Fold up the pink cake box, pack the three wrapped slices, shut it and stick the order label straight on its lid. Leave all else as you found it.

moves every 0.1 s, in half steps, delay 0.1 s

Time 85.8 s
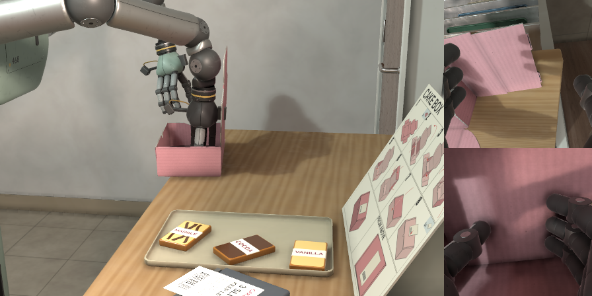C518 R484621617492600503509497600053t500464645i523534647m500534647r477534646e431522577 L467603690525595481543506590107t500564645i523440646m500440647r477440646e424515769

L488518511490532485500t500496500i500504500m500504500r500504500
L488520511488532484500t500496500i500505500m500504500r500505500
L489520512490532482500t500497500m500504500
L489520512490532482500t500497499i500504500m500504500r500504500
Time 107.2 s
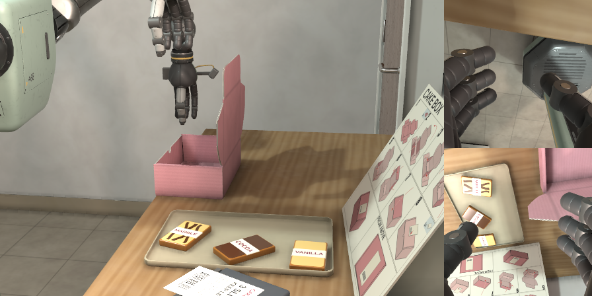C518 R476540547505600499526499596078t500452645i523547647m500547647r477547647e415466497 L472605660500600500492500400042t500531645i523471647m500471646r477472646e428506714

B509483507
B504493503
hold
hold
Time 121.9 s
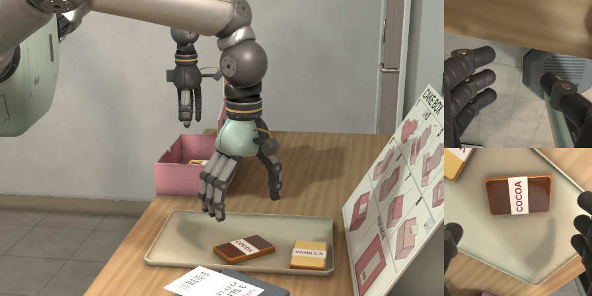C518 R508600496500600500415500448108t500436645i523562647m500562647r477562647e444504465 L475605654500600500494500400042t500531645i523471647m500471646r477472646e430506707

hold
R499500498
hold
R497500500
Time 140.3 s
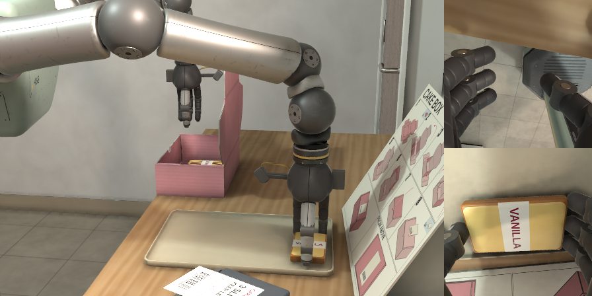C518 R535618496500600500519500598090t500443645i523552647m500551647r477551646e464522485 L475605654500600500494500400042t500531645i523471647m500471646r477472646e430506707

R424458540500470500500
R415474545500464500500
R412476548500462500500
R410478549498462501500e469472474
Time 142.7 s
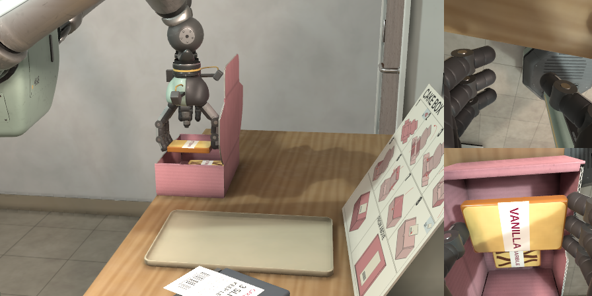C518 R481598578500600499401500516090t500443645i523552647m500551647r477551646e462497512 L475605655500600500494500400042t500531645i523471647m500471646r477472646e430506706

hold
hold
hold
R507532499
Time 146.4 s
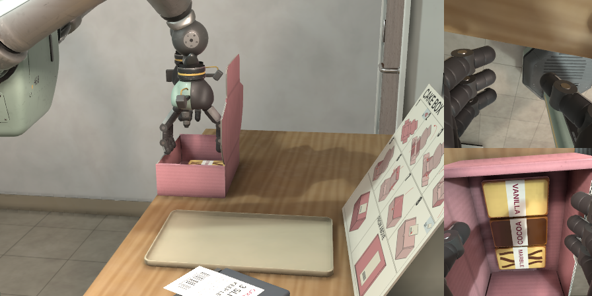C518 R483600577500600500401500516095t500442645i523556646m500556647r477555646e462498512 L475605655500600500494500400042t500531645i523471647m500471646r477472646e430506706

Rr500501500
hold
hold
R493486485t500502500i500499500m500498500r500497500
R488474474m500499500r500498500
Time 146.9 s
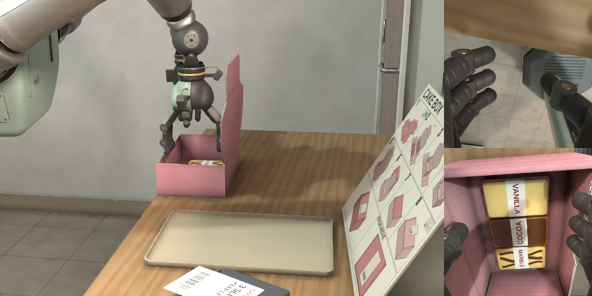C518 R483600577500600500401500515097t500442645i523557647m500557647r477557646e462498512 L475605655500600500494500400042t500531645i523471647m500471646r477472646e430506706

R485466468500498500500t500506500i500497500m500497500r500497500
R487468466t500502500m500497500r500497500
R488468468500498500500t500503500i500495500m500495500r500494500
R487468469t500502500i500495500m500495500r500494500
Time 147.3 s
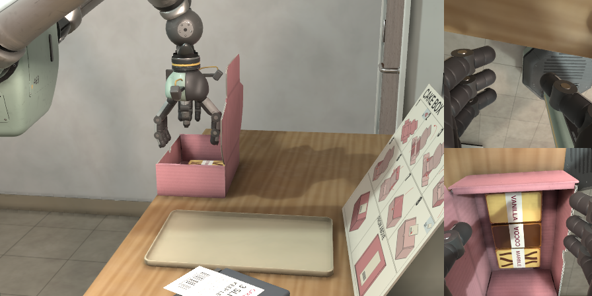C518 R481593571500600500401500514091t500445645i523554647m500554646r477553646e459494506 L475605654500600500494500400042t500531645i523471647m500471646r477472646e430506706

R487470469500498500500t500503500i500495500m500495500r500494500
R487468469t500504500i500495500m500495500r500494500
R487468469t500507500i500495500m500495500r500495500
R489468469500498500500t500510500i500495500m500495500r500495500
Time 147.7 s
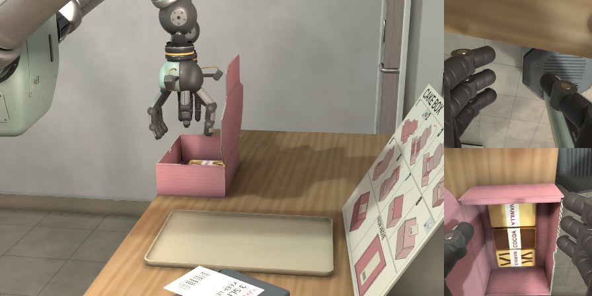C518 R478586564500600500401500513082t500448645i523548647m500548646r477546646e455491498 L475605655500600500494500400042t500531645i523471647m500471646r477472646e430506706

R487470469t500509500i500495500m500495500r500495500e476482476
R487470469t500508500i500495500m500495500r500495500
R488468468498498501500t500506500i500495500m500495500r500495500
R491468468t500501500i500495500m500495500r500495500
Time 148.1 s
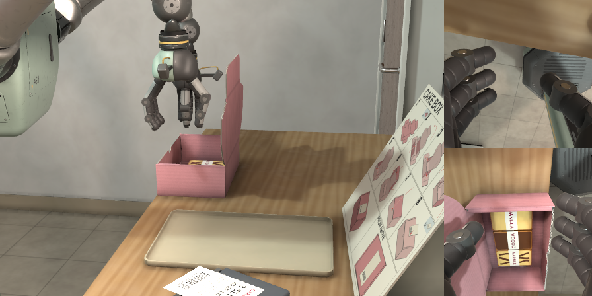C518 R476580558500600500401500512067t500457645i523543647m500542646r477540646e450487492 L475605655500600500494500400042t500531645i523471647m500471646r477472646e430506707

R493470471500498500500t500503500i500495500m500495500r500495500e470478481
R496470471t500505500i500495500m500495500r500495500e464470486
R502466472i500495500m500495500r500495500e468476488
R505466472500498500500t500505500i500495500m500495500r500495500e477486488
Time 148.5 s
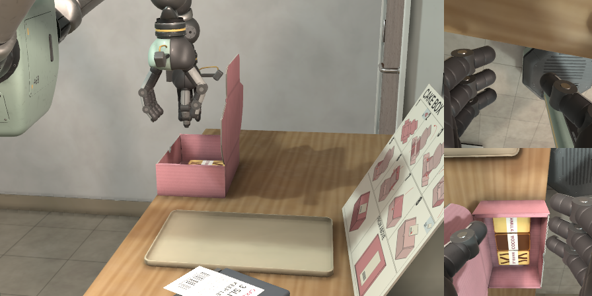C518 R475573552500600500401500510057t500461645i523537647m500536646r477535646e443482487 L475605654500600500494500400042t500531645i523471647m500471646r477472646e430506706

R508468472t500505500i500495500m500495500r500495500
R512468474t500505500i500495500m500495500r500496500
R515468474500498500500t500505500i500495500m500495500r500496500
R515468474t500505500i500495500m500495500r500496500e479482500
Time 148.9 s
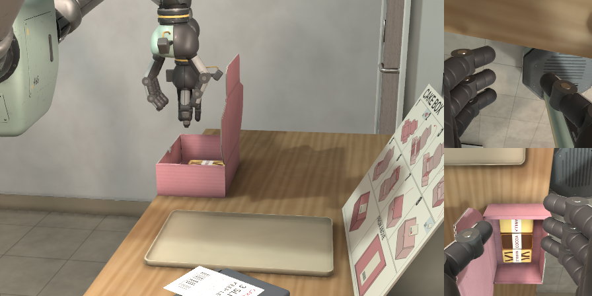C518 R478566546500600500400500509046t500466645i523531647m500531647r477529646e438480484 L475605654500600500494500400042t500531645i523471647m500471646r477472646e430506706

R515468474t500505500i500495500m500495500r500496500e477480504
R512468477500498500500t500505500i500495500m500495500r500496500
R507480483t500502500i500499500m500499500r500500501
R502494493t500505499i500497500m500498500r500498500
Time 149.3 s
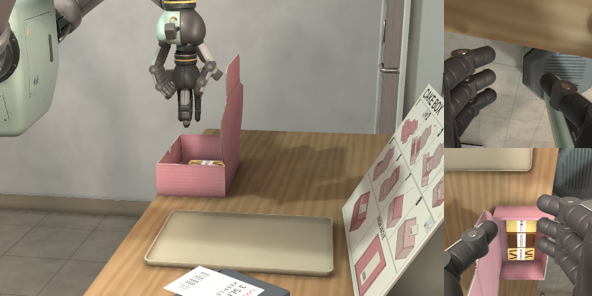C518 R481560541500600500400500508036t500472645i523526647m500525646r477525646e433477483 L475605654500600500494500400042t500531645i523471647m500471646r477472646e430506706

Rt500503500i500498500r500499500
Rt500504499m500498500r500498500
Rt500501500m500499500r500499500
hold
B498503498
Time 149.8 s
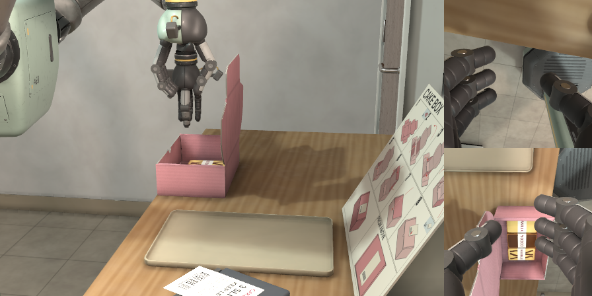C518 R482560541500600500400500508031t500475645i523524647m500523646r477524647e433476483 L475605654500600500494500400042t500531645i523471647m500471646r477472646e430506706

B491512492
B482524485
B474535478
B469542474
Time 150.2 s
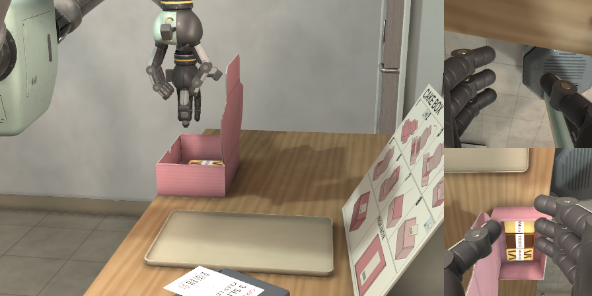C518 R478560542499600501401499510031t500475645i523524647m500523646r477524647e427476487 L474605656499600500492500400042t500531645i523471647m500471646r477472646e429506710

B467547471
B468545472
B472540475
B478531481
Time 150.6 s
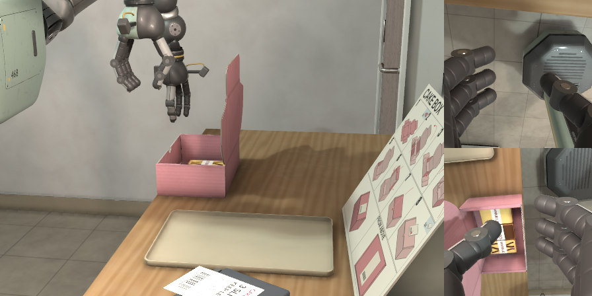C518 R459559555500600500402500518031t500475645i523524647m500523646r477524647e405476502 L465605668500600500483500401042t500531645i523471647m500471646r477472646e426506724

B486519488
hold
hold
hold
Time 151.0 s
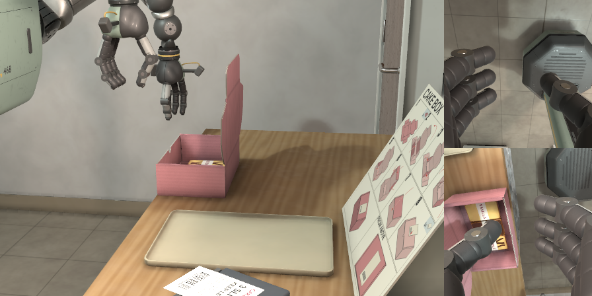C518 R452559561500600500403500522031t500475645i523524647m500523646r477524647e396477510 L462605674500600499480500402042t500531645i523471647m500471646r477472646e426506731

hold
hold
hold
hold
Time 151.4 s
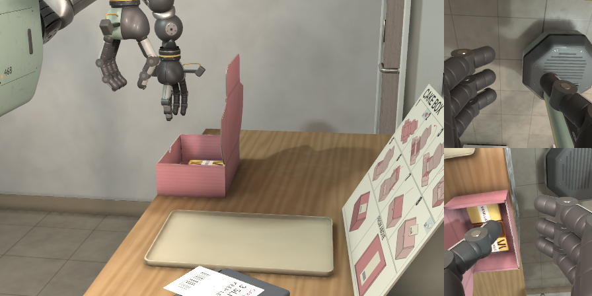C518 R453560559500600500402500522031t500475645i523524647m500523646r477524647e396476510 L462605673500600500480500402042t500531645i523471647m500471646r477472646e425506731

hold
hold
hold
R497500500 L497500500
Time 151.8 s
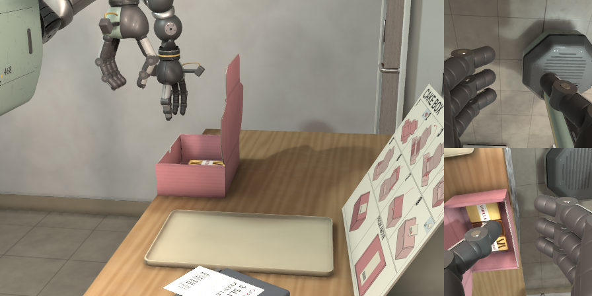C518 R453560560500600500402500522031t500475645i523524647m500523646r477524647e396476510 L462605673500600500480500402042t500531645i523471647m500471646r477472646e425506731

R496508501e501512502 L497508500e502510499
R497522500e501524502 L497522500e502524499
R497528497e501530502 L497526500e502530499
R499520498e503522503 L499518498e503522497
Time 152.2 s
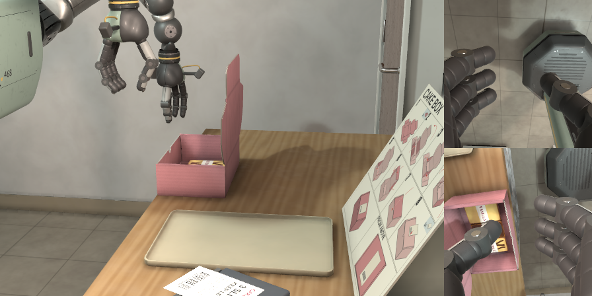C518 R452562560500600500402500522031t500475645i523524647m500523646r477524647e396479510 L462608673500600500480500402042t500531645i523471647m500471646r477472646e425509731

hold
hold
hold
hold
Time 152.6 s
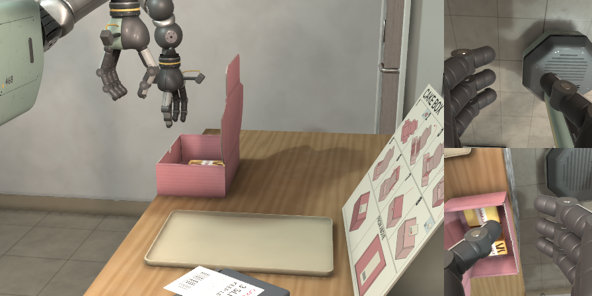C518 R452565560500600500403500522031t500475645i523524647m500523646r477524647e396481510 L462610673500600500480500402042t500531645i523471647m500471646r477472646e425512731

hold
R543500492500496500500 L513484481500484500500t500498500i500502499m500502500r500501500
R587502488500494500500 L524470463500470500500t500495499i500504499r500502500
R607506483500496500500 L532464454500464500500t500499500i500502500m500501500r500501500
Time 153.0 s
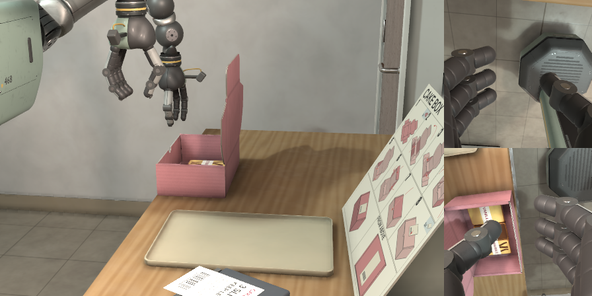C518 R459565559500600500402500520031t500475645i523524647m500523646r477524647e398482511 L464608670500600500487500401041t500530645i523472647m500472646r477472646e426511730

R607504483500496500500 L532466454500464500500t500497500i500503500m500504500r500503500
R603500484e558512569 L527464455499464498500t500494499i500503500r500503500
R600500487500498497500e557516575 L524462458499466498500t500486496i500507498m500508498r500507498
R600504487500496497500 L524460458502466499500t500499500i500502500m500501500r500501500
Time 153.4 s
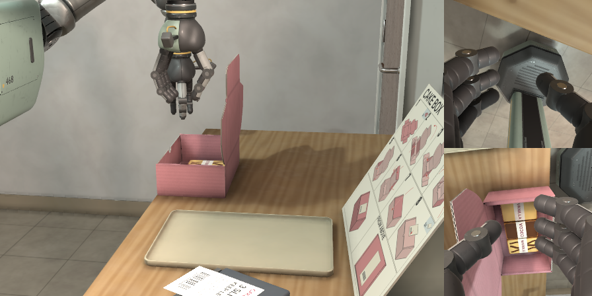C518 R483566555499600500402499518031t500475645i523524647m500523646r477524647e410484525 L471601661500600500515500401033t500525644i523475646m500475646r477475646e432506721

R596508488500494497500 L526462456500464500500t500497500i500502500m500502500r500502500
R562506491 L527462455500464500500t500505502i500498501m500498501r500499501
R519500497499498498500 L527462455499464498500e516478451
L524458455499466498500
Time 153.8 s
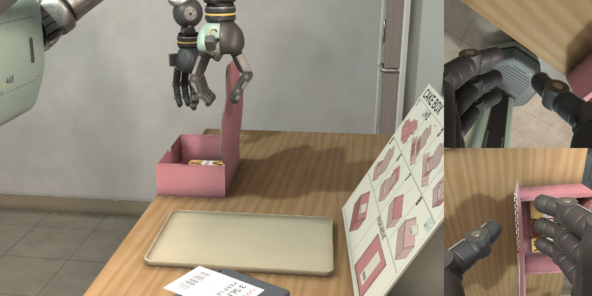C518 R499568553499600500401499515031t500475645i523524647m500523646r477524647e421490540 L478593652499600500541500409028t500523644i523477646m500477646r477477646e436502711

R493496498 L524454455500466500500t500502501e510472444
L533448455500464500500e506466434
R499502498 L541444459502464499500e506470434
L544442462500464497500e503470431
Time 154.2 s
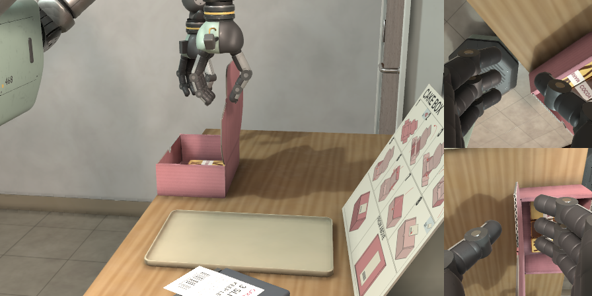C518 R499567553500600500401500515031t500475645i523524647m500523646r477524647e421490540 L485582642500600500563500423032t500525645i523476646m500476646r477477646e437495700

L545438461499464498500e500468423
L542442463499466498500e501474422
L542450463500466500500e501482419
L542466469500464500500e507494425
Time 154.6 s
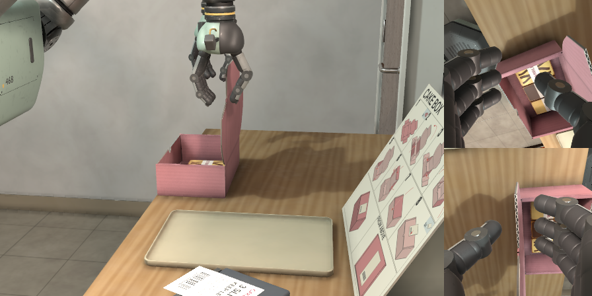C518 R499568553500600500401500515031t500475645i523524647m500523646r477524647e421490540 L495570634500600500582500442032t500526645i523476646m500476646r477477646e437488685

L540480473499464498500
L537494478500466497500
L535500483502464499500e515520444
L534502481500464500500e511518440
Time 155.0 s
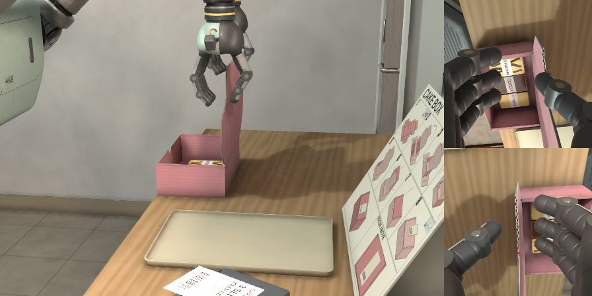C518 R499568553500600500401500515031t500475645i523524647m500523646r477524647e421490540 L505567629500600500594500466032t500526645i523476646m500476646r477477646e439488671

L531500481499468498500
L518500490500480497500
hold
hold
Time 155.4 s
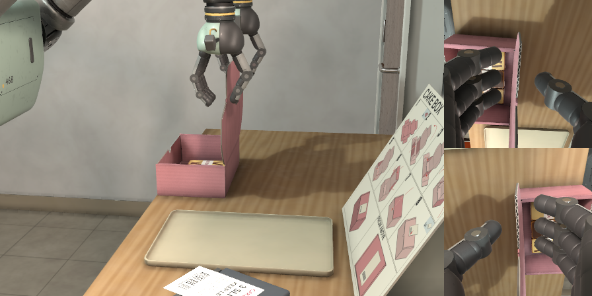C518 R499568553500600500401500515031t500475645i523524647m500523646r477524647e421490540 L511568625500600500599500485032t500526645i523476646m500476646r477477646e441491662

hold
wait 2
L497500500
R498500501
hold
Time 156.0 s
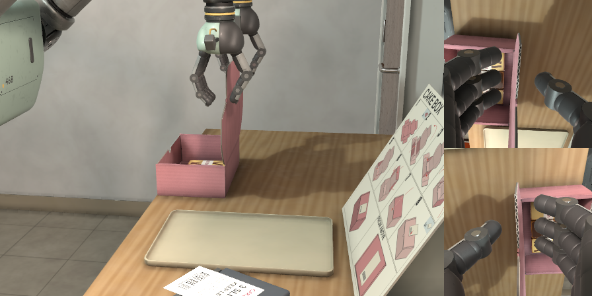C518 R499568553500600500401500515031t500475645i523524647m500523646r477524647e421490540 L511568626500600500599500485032t500526645i523476646m500476646r477477646e441491662

hold
L496500501
hold
R496508501 L497510503
R496528501 L495528504
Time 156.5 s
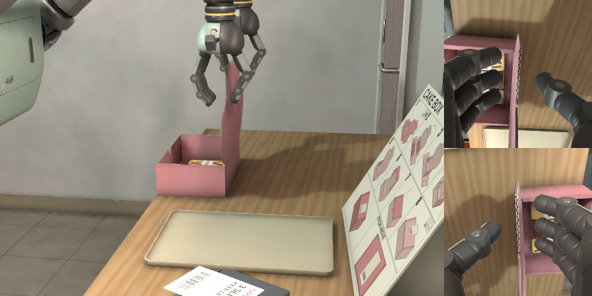C518 R499568553500600500401500515031t500475645i523524647m500523646r477524647e422490540 L510568626500600500599500485032t500526645i523476646m500476646r477477646e441491662

R497542500 L495542504
R497544500 L495546504
R497534500 L497534503
L497514503
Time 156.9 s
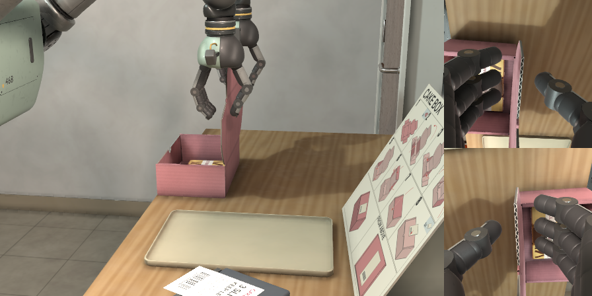C518 R499576553500600500401500515031t500475645i523524647m500523646r477524647e423493536 L510576626500600500599500485032t500526645i523476646m500476646r477477646e444495667

R496500501502498499500 L496502501500500500500
hold
R497500500500500500500t500503500i500496500m500497500r500497500 Lt500496500i500503500m500503500r500503500
Rt500505500i500495500m500495500r500495500 Lt500495500i500505500m500505500r500504500
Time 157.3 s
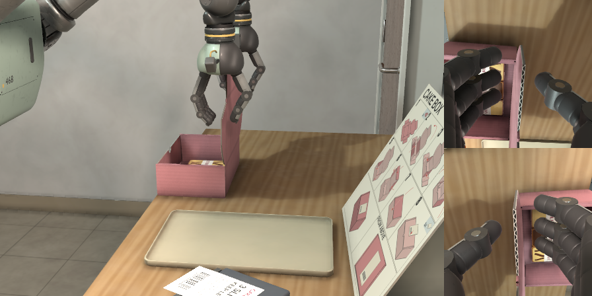C518 R499578553500600500401500515031t500475645i523524647m500523646r477524647e423494535 L510578627500600500599500485032t500526645i523476646m500476646r477477646e445495667

Ri500495500r500495500 Lt500495500r500504500
Rt500504500i500495500m500495500r500495500 Lt500495500i500505500m500505500r500504500
Rt500504500i500495500m500495500r500495500 Lt500495500i500505500m500505500r500504500
Rt500504500i500495500m500495500r500495500 Lt500495500i500505500m500505500r500504500
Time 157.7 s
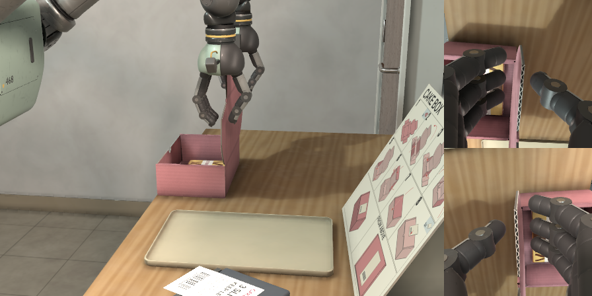C518 R499578553500600500401500515021t500479645i523518647m500518646r477519647e424494535 L510578627500600500599500485022t500520645i523481646m500481646r477481646e445495667

Rt500504500i500495500m500495500r500495500 Lt500495500i500505500m500505500r500504500
Rt500504500i500495500m500495500r500495500 Lt500495500i500505500m500505500r500504500
Rt500504500i500495500m500495500r500495500 Lt500495500i500505500m500505500r500504500
Rt500504500i500495500m500495500r500495500 Lt500495500i500505500m500505500r500504500
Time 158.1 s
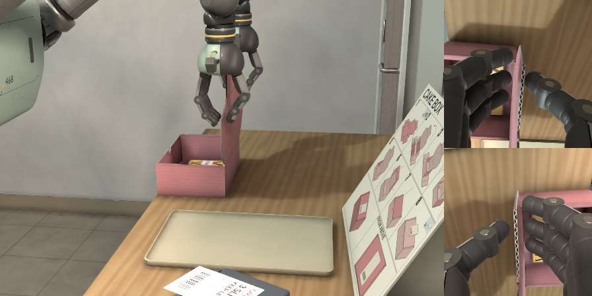C518 R499578553500600500401500515011t500484645i523512647m500513647r477513647e424494535 L510578627500600500599500485010t500515645i523487647m500487647r477485646e445495667

R496498501t500504500i500495500m500495500r500495500 Lt500495500i500505500m500505500r500504500
Rt500504500i500495500m500495500r500495500 Lt500495500i500505500m500505500r500504500
Rt500504500m500496500r500496500 Lt500500499i500505500m500505500r500504500
Rt500500501i500499500m500499500r500499500 Lt500501500m500500499r500504501
